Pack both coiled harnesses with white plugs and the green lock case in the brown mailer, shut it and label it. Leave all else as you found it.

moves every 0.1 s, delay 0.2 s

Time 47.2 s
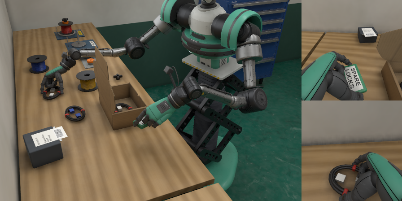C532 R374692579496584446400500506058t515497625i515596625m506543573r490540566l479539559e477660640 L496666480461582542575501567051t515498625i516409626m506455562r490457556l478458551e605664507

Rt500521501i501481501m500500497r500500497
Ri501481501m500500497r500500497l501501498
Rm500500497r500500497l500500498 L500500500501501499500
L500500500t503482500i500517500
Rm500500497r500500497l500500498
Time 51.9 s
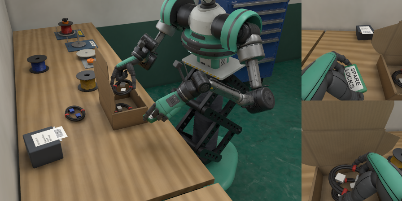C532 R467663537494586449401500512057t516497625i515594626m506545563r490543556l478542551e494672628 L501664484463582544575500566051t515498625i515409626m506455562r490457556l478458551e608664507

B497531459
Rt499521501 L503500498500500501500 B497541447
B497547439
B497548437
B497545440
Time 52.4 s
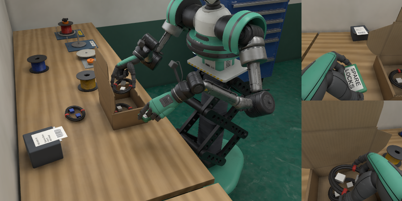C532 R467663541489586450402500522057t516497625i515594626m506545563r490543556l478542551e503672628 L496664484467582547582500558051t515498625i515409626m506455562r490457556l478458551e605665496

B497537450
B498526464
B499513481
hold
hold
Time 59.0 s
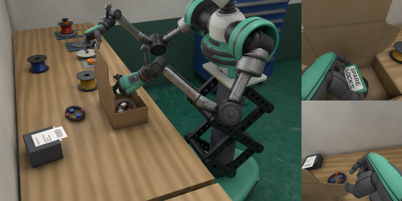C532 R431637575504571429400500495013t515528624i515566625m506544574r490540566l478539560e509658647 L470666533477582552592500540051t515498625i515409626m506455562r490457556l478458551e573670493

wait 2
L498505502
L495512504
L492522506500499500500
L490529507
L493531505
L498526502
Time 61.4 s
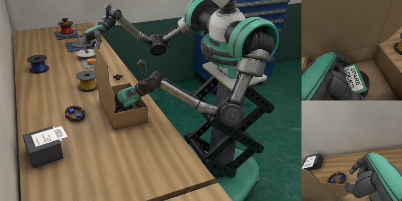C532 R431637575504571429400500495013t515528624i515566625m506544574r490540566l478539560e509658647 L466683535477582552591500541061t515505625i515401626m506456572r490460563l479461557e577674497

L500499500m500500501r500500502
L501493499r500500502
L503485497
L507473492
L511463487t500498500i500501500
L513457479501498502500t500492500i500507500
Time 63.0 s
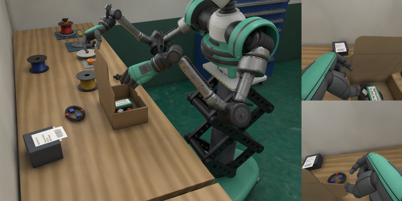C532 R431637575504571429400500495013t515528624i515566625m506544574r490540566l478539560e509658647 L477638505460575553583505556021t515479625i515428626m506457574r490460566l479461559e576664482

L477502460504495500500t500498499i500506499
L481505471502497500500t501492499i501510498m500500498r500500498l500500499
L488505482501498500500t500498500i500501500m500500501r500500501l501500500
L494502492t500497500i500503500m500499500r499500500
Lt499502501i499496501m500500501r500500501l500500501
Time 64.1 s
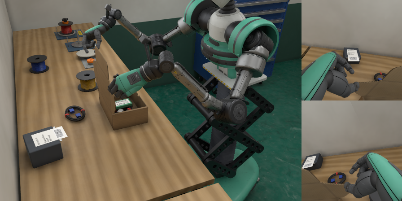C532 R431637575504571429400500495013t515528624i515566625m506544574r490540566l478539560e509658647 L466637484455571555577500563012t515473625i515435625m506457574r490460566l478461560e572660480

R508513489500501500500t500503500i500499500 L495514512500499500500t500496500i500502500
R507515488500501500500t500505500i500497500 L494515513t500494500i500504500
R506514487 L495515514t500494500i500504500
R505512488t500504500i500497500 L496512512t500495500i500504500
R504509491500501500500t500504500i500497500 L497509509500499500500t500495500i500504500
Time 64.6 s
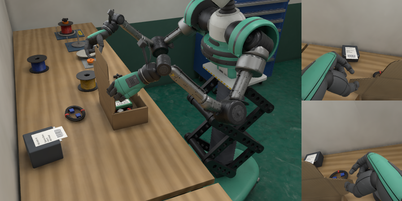C532 R434642570502571429400500497010t515530624i515565625m506544574r490540566l478539560e512661646 L464643489455571554577500564009t515470625i515435625m506457574r490460566l478461560e572663483

R502506495500504500500t500504500i500497500 L498506505500496500500t500495500i501504500
R502502498500508500500t500504500i500497500 L500503502500492500500t500495500i501505500
R502500500500512499500t500504500i500497500 L502500502500488499500t500495500i501505500
R504499500500515499500t500504500i500497500 L503499502500485499500t500495499i500505500
R504500500500517499500t500504500i500496500 L503500503500482500500
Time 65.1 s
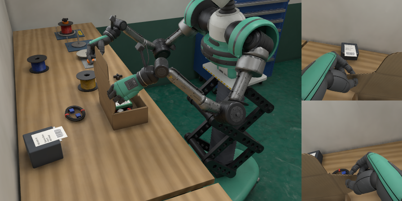C532 R435646566497571429400500504001t515537624i516560625m506544574r490540566l478539560e514664643 L463647493451571551572500570000t515462625i516443625m506457574r490460566l478461560e573666487

R504500500501519500500t500504500 L503500503500481500500t501488496i501510496m500500499r500500499l500500499
R505500500501519500500t500501499i500498499 L504500504500481499500t503478490i504520490m500500497r500500497l501500497
R507500499500519500500t501510496i502490496m500500498r500501498l501500499 L505500504500480499500t505470485i506528485
R509500499500519499500t503520491i504480491m500500497r500500497l501500497 L506500505500480500500i505526486m500500497r500500497l501499497
R511500499501520499500t504527487i505475488m500500497r500500497 L508500507500480500500m500500497r500500497l501500497e492502510
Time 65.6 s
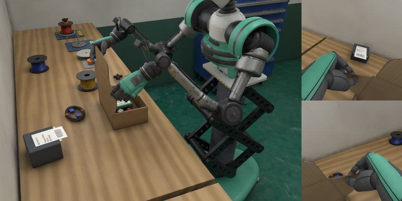C532 R436646566477571433405500532000t515540625i516558625m506544574r490540566l478539560e516667640 L464647494439571535549500587000t514459624i516446625m506457573r490460565l479461559e572668491

R514499498501519500500m500500497r500500497l501500497 L509500510500480499500m500500497r500500497l500500498
R516498496500519500500i503475487m500500497r500500497l501501497e500500484 L509499513499481499500t506473487m500500497r500500497l500500498
R518498494500517499500m500500497r500500497 L508498517499483499500
R518499491500514499500t508521490i505474487m500500497r500500497l500500498 L506498520500486500500i505527486m500500497r500499497l500499498
R517500487501509499500m500500497r500501497l500500498 L503499521500491500500
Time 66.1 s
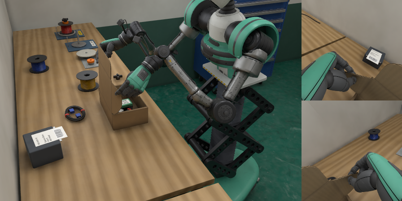C532 R442646566454570446424500565000t511546622i516557625m506544569r490540561l479540555e517668630 L468647498430571509513500599000t513457623i517445625m506456568r491460560l479460554e566669499

R514499484501504500500 L500499521500495499500t507477489i505528485m500500497l500499498
R511499483501501500500t507520490m500500497r500501498l500501498 L498499519r499499499
R508500485 L496500517
R505500487 L495500514t503474487i505527486m500499498r499499499l500499499
R503500489t504522489m500501498r499501499l500501499 L495500511
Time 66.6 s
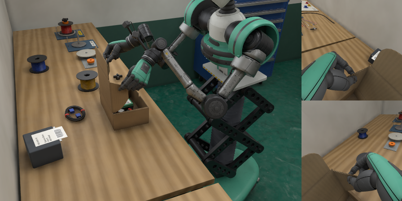C532 R448646562447571453433500574000t515545622i516556625m507544565r490541558l479540552e518668624 L469646505429571500500500600000t516457624i516445625m506456564r490459557l478459552e562669504

L496500507
Rt502524488i505476488r500501499 Lr500498499
hold
hold
R506502500498498501500t501521490i504479490r500501500 L505502505500502502500t500476489i504523489
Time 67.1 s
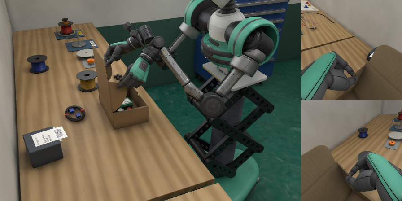C532 R449646558447571453434499575000t518543623i516556624m507545562r490542556l478541551e518668621 L468646509429571499499500600000t518458624i517445625m506455563r490457556l478458551e560668506

R512505502497499502500t500518492i503481492 L511505507500502504500t500479490i504521490
R518509504496499503500t500517493i503482493 L516509509500501505500t499480491i503520491
R521511505495498505500t498516493i499483493e515514520 L518512510500501506500t499482492i503519492
R522516506495498506500t495516493e519515526 L520517510500502507500i503519492e530515494
R522521507495499506500i502485494e523515528 L521521510500502508500t497483493i500518492e536515493
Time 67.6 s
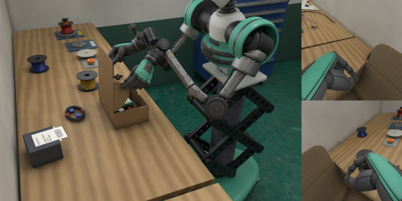C532 R455648560443565450434500575000t518542624i517556625m507545562r490543556l478541551e523672626 L474649511424565499499501600000t519458624i520445625m506455562r490457555l478458551e567673506

R521525507494499505500t500515493i503486494 L520524510500502508500i498517492e539514493
R519529507494498505500 L519528509500501508500e541513494
R516532508495498505500 L516530507500502508500i495516493e541510493
R512532508495499505500t500516494i501488495 L514532504500501508500t497483493i498515494e540506492
R509530506495499505500 L511532501500501507500t499483493e536503491
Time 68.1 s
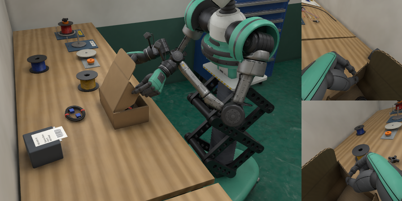C532 R465659564436553444434500575000t517541624i518555624m507545562r490543556l478541551e535679641 L484659515415553499499501600000t517459624i520446625m506455562r490457555l478458551e586679502

R506528505495499505500 L508530498500501506500
R504524504496499504500t501513495i501491497 L506526497500501504500
R502518504497499503500t501507497i500496499 L504520497500501503500
R499505503t501508497 L501508497i502512495
R497493501t501508497 L499496496t501485495i502508497
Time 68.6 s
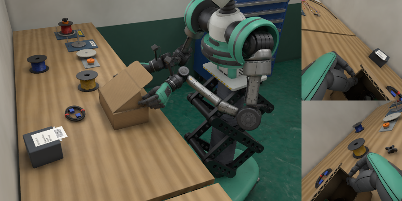C532 R469671567433542439433500574000t516540624i517554624m507545562r490543556l478541551e545679652 L488671515409542500500501600000t516462625i517448624m506455562r490457555l478458551e600680499

R495481500t500504499i500499500e490499494 L496484495t500495498i500502499
R492475499t500501500i500501500e486498491 L494477495t500500499i500499500
R490473499t500501499i500502500e485498489 L492475496500501500500t500501500i500498500
R490475498t500501499i500503500e486498487 L491477496i500497500
R491480498t500500499i499504500e488498489 L492482496t500500499i499497500
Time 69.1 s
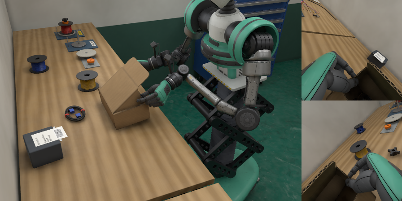C532 R466663566433542439432500574000t515537625i517554624m507545562r490543556l478541551e540679649 L486663513409542500500500600000t516465625i517447624m506455562r490457555l478458551e596680500

R493486497t500499499 L493488497t500505499i499494500m500500502r500501501l500501501
R496493499i500501500 L496493498t499505499i499494501r500501502
Ri500499500 Li499495501m500500505r500502506l501502505
Lt499501500i499497501m500503506r500501504l501501504
Lt500499500i500498501m500501507r500501506
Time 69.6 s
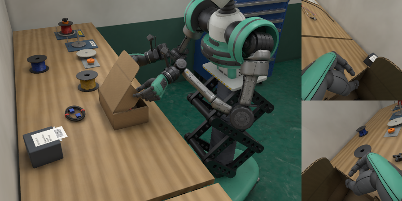C532 R463658566433542439433500574001t515535624i516558624m507545562r490543556l478541551e537679646 L483658512409542500501500600006t515469624i516441624m506455564r490458557l478459552e591679500

R501499500t501501500 L501499500m500500505r500501505l500501504
R505497503 L506497501i500499500m500499504l500501504
R510493508 L513494501l501501503e506499496
R512490519 L521490496m500500502r500500501e513498491
R508490527500499500500t499499501i499503502m500498512r500497510l501498509 L525487489t500503500i499497500e517496487
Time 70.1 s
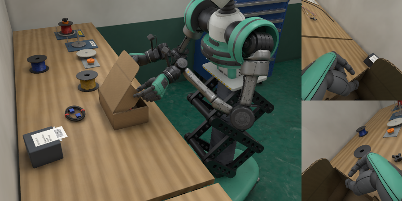C532 R465656567433542439433500574001t516535624i516557624m507545562r490543556l478541551e538679647 L485657512409542501501500600007t515469624i516438625m507457573r490460565l478461559e592679499

R491493525502494499500i500501502 L517483486495498497500
R474496517504488499500t499498500i500499501 L504480489489497495500t500502500
R465498505504483498500t500505499l500500502e483480527 L496480502484498493500i500499500
R465500495504481498500t500510497i501493497m500500499r500501499l500500499e478479520 L495482516483500491500
R468499488505481498500t500501500i500499500m499500500r500501500l500499500e476480512 L499485527483502490500
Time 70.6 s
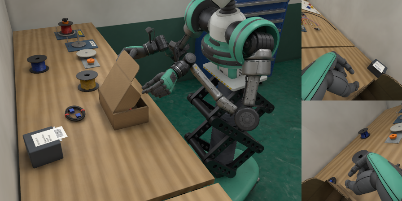C532 R459654576444547432422499563001t515535624i516558626m507543574r490540566l479539560e536673661 L492648508412547492499514599011t515472624i515435625m507457574r490460566l479461559e591677495

R472499485505481498500t500503499i501495499m500500499r500500499l500500499 L503488531483504490500e480503519
R475499483505480498500t501506498i502492498m500500497r500500497l500500498 L505491532484506491500e490509529
R477501481505480499500t501510496i502488495l501500497 L505492532485508490500e495511532
R479502478505480499500t500497501i499503501m500500502r500500502l500500501 L503491530485509490500e494507526
R482503476505481499500i499505502r500500502 L502491528485509491500e491501515
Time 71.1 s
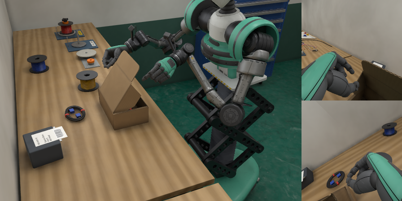C532 R445654568471555422406498533000t516541623i517551624m506543571r490540563l479539557e523663664 L493643523420557483511541590011t515472624i515435625m507457574r490460566l479461559e581679505

R485505474505481498500r500500502l500500502 L501491525485510491500
R487506473505481498500r500500501 L500489522485511491500
R490507471505480499500 L497488520486511491500
R492508470505480499500 L495487517486511492500
R494510470506480499500 L494486514486512492500
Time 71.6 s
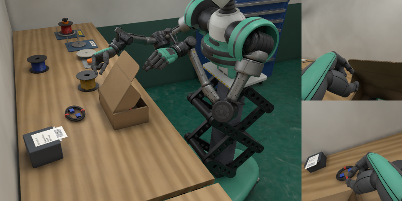C532 R439657557497562422400500504000t515537624i516556626m506543574r490540566l479539559e514657660 L494638534426564480531559575011t515472624i515435625m507457574r490460566l479461559e576678509

R496512469506481499500 L493485511486512492500
R499515468506481499500 L490483509486512493500e479486491
R501516468506481499500 L488482507486512493500e478483486
R502518468506481499500 L487482503486512493500e480483487
R504519468505481499500 L487482501487512493500e484485490
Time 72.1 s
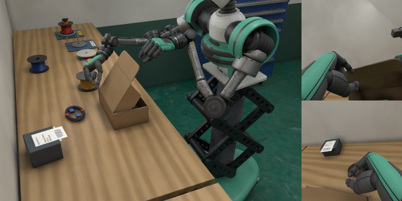C532 R437664541528570434406505466000t515537624i516556626m506543574r490540566l479539559e503650642 L489630541432569476554570547011t515472624i515435625m507457574r490460566l479461559e564671506

R506521469505482500500 L489485500489510495500
R508520472505483500500 L492488500493507497500
R510518481504487500500 L496494499496504499500
R511514490503492500500
R510510499
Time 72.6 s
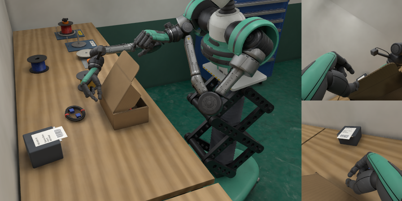C532 R440674528546573450420511441000t515537624i516556626m506543574r490540566l479539559e499646625 L484624541434571474566571527011t515472624i515435625m507457574r490460566l479461559e558666503

R510507502
R506504503
hold
Rt499498501
hold
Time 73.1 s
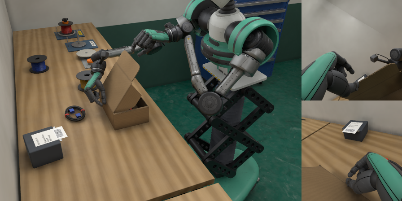C532 R445678527548574454422512438000t516539623i516556626m506543574r490540566l479539559e500647623 L484624541434570474565571526011t515472624i515435625m507457574r490460566l479461559e559666503

L500500501
Rt499498501 L498503500500500501500
L497507499499500502500
R501500500t499497501 L495511498498499504500
L493513498498499505500t500497500i500502500
L492515497498499506500t500495500i500505500
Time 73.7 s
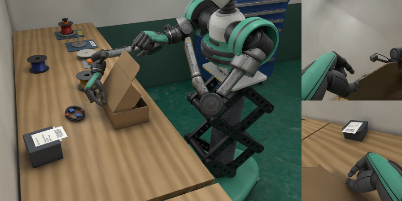C532 R445678527548574454422512438000t515538624i516556626m506543574r490540566l479539559e500647623 L483625540433569473564573525011t515472624i515435625m507457574r490460566l479461559e560666502

L491516497498500506500t500495500
L492515497498500505500t500495500i501505500
L494511497498500504500t500496500i501505500
L497506499t500496500i501505500
Lt500495500i500505500
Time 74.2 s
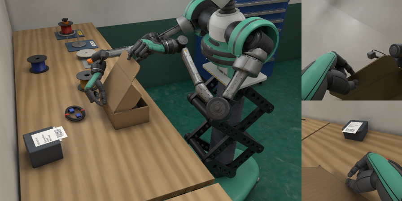C532 R445678527548574454422512438000t515538625i516556626m506543574r490540566l479539559e500647624 L479633539426561470556580523001t515465624i516441626m507457574r490460566l479461559e567669497

Rt499497501 Lt500495500i500505500
Rt499497500 Lt500495500i501505500
Lt500494498i501506498
L501500500500500501500t501484493i503517492m500500497r500500498l500499498
L503502501498500505500t503473487i505526486r500500497e505499493
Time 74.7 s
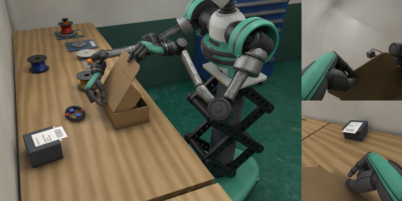C532 R445678527548574454422512438000t515538624i516556626m506543574r490540566l479539559e500647623 L478634538426560470556580522000t515461625i517446626m507457574r490460566l479461559e568669497

Rt500498501 L506505502496500510500t504472486i506527485m500500497r500500497l501500497
L508509503494499514500m500500497r500500497l501500497
Rt501501500 L509513503493499517500m500500497r500500497
L509517503492500519500m500500497r500500497l500500498
Rt501502500 L507520502492500519500m500500497r500500497l500500498
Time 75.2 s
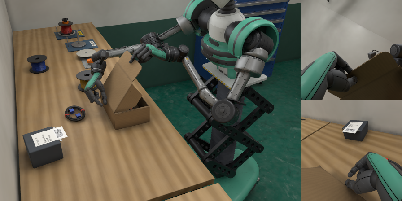C532 R445678527548574454422512438000t514535625i516556626m506543574r490540566l479539559e500648624 L481636539418547466543589518000t515459624i516447625m507456570r490460562l479461555e572670494

L504523501493500516500e511500492
Rt500499500 L501524501495500512500t503475488i506528485m500500497r500499497l500499498e506499495
Rt501495501 L498524499497499507500
Rt501492502 L494524497m500500497
Rt501489503 L491524496t504478490m500499498r499499499l500499499
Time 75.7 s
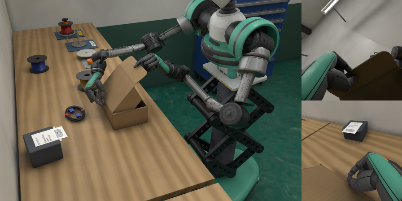C532 R445677528548574453422511438000t514545622i516557626m506543574r490540566l479539559e500647623 L485644541409518464516598507000t515457623i516446626m507456566r490459558l479460552e580671489

Rt502486503 L488523494t503484492i505525489r500499499
Rt502484504i500498499 L486521493t501497499i502511497m500500501r500499500
Rt502480505 L486517493t500503501i500503499r500501501l500501501
Rt502481505 L490512495t500501500i500502499
Rt501480505 L495508497t500500499i500502499
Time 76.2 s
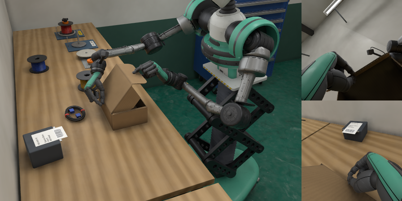C532 R444677528548574453422511438000t515545621i516557626m506543574r490540566l479539559e500647623 L482652540408516463514599506000t514457623i515441627m507456564r490458557l478459551e581672490

Rt501480505 L498508498t500500499i500503499
Rt500480505 L499508498t500504499i500501498m500500502r500500501l501500501
Rt500481504 L499509499501500497500t501513501i500496498m500501505r500500503l501500502
Rt500482503 L499510499501500496500t501518501i500494497m500500504r500500503l501501505
Rt499486502 L499510499502500495500t502516501i501494498m499499504
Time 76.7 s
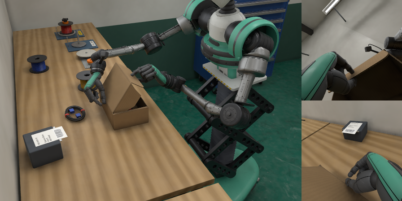C532 R444677527548574453422511438000t516535625i516556625m506543574r490540566l479539559e500647623 L482655540409517463516599506005t514465623i515433626m507456567r490460559l479460553e581672490

L498511499503500493500t500506500m499499504r500499504l500500504
Rt498489501 L499510499504500490500m500500505l500500502
R502500500t498491501 L500510500506500486500i501505500r500499503l500500502
R501496500t498492501 L500508500507499483500t500499501i501508500r500500502e502501501
R502491501500499501500t498493501 L500506500507500482500i501510500e499501502
